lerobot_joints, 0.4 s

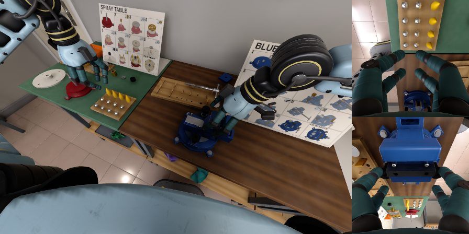R joints 127 51 -108 131 -65 64 88, 354 -69 139, 8 34 -94, -98 22 0, 91, tips 19 -53 131, 19 54 131, -19 48 131, -19 -49 131. L joints 98 77 -72 111 -78 113 24, 399 352 180, 0 -1 -100, 98 -22 0, 16, tips 18 16 131, 19 -16 131, -19 -16 131, -19 16 131. Torso joints 618. Base. Camera 123 14 456, 55 11 -83, 19 -98 0
{"right_j1.pos": 126.5, "right_j2.pos": 51.2, "right_j3.pos": -107.9, "right_j4.pos": 131.0, "right_j5.pos": -65.1, "right_j6.pos": 63.7, "right_j7.pos": 87.6, "right_grip.pos": 81, "right_thumb_x.pos": 18.6, "right_thumb_y.pos": -52.9, "right_thumb_z.pos": 131.1, "right_index_x.pos": 18.6, "right_index_y.pos": 54.3, "right_index_z.pos": 131.2, "right_middle_x.pos": -18.6, "right_middle_y.pos": 48.5, "right_middle_z.pos": 131.4, "right_ring_x.pos": -18.6, "right_ring_y.pos": -48.9, "right_ring_z.pos": 131.3, "left_j1.pos": 97.5, "left_j2.pos": 76.6, "left_j3.pos": -71.7, "left_j4.pos": 110.8, "left_j5.pos": -78.4, "left_j6.pos": 112.8, "left_j7.pos": 24.3, "left_grip.pos": 14, "left_thumb_x.pos": 18.4, "left_thumb_y.pos": 16.0, "left_thumb_z.pos": 131.2, "left_index_x.pos": 18.6, "left_index_y.pos": -16.4, "left_index_z.pos": 131.1, "left_middle_x.pos": -18.6, "left_middle_y.pos": -15.7, "left_middle_z.pos": 130.6, "left_ring_x.pos": -18.6, "left_ring_y.pos": 16.0, "left_ring_z.pos": 130.9, "t1.pos": 618.2, "forward.pos": 0.0, "left.pos": 0.0, "turn_left.pos": 0.0}

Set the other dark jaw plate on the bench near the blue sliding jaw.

{"right_j1.pos": 129.0, "right_j2.pos": 53.2, "right_j3.pos": -104.2, "right_j4.pos": 128.6, "right_j5.pos": -60.0, "right_j6.pos": 68.5, "right_j7.pos": 85.4, "right_grip.pos": 77, "right_thumb_x.pos": 18.6, "right_thumb_y.pos": -51.0, "right_thumb_z.pos": 131.2, "right_index_x.pos": 18.6, "right_index_y.pos": 51.0, "right_index_z.pos": 131.2, "right_middle_x.pos": -18.6, "right_middle_y.pos": 50.1, "right_middle_z.pos": 131.2, "right_ring_x.pos": -18.6, "right_ring_y.pos": -50.5, "right_ring_z.pos": 131.1, "left_j1.pos": 97.5, "left_j2.pos": 76.6, "left_j3.pos": -71.7, "left_j4.pos": 110.8, "left_j5.pos": -78.4, "left_j6.pos": 112.8, "left_j7.pos": 24.4, "left_grip.pos": 14, "left_thumb_x.pos": 18.4, "left_thumb_y.pos": 15.9, "left_thumb_z.pos": 131.2, "left_index_x.pos": 18.6, "left_index_y.pos": -16.9, "left_index_z.pos": 131.2, "left_middle_x.pos": -18.6, "left_middle_y.pos": -15.2, "left_middle_z.pos": 130.6, "left_ring_x.pos": -18.6, "left_ring_y.pos": 16.1, "left_ring_z.pos": 130.9, "t1.pos": 618.2, "forward.pos": -0.1, "left.pos": 0.0, "turn_left.pos": 0.0}
